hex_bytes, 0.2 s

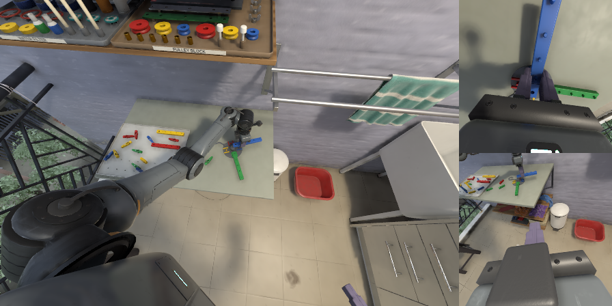R 348 579 -154, -27 43 86, 95 0 30, 0. L 72 754 449, -1 100 0, 25 0 -97, 21. Base. Camera 808, 0 89 45, 100 0 0

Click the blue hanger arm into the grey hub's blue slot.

800800800800800800FFF7FF7F5843800800800FFF800800800
